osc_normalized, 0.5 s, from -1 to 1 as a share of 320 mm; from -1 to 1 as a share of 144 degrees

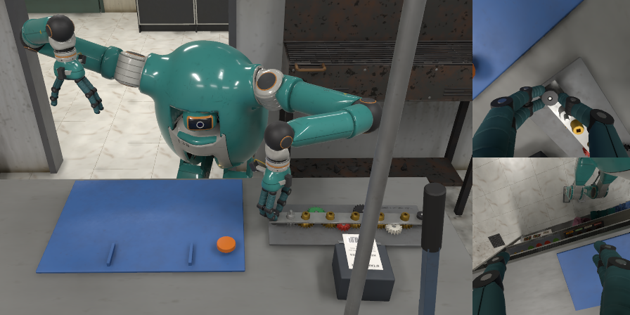R 301 -319 211, 0 0 -100, 0 100 0, 126, tips 0 -75 146, 12 74 147, -12 74 147. L 454 324 55, 0 0 -100, -89 45 0, 18, tips 0 18 145, 12 -17 146, -12 -17 146. Base. Camera 1439 471 902, -80 -21 -56, -25 97 0

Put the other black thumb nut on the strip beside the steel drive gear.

[0.000, 0.000, 0.000, 0.000, 0.000, 0.000, -1.00, 0.000, 0.000, 0.000, 0.000, 0.000, 0.000, 0.000, 0.000, 0.000, 0.002, -0.005, 0.024, -0.001, -0.001, 0.430, 0.62, 0.000, 0.012, 0.001, 0.000, -0.011, 0.000, 0.000, -0.012, 0.002, 0.000, 0.000, 0.000]
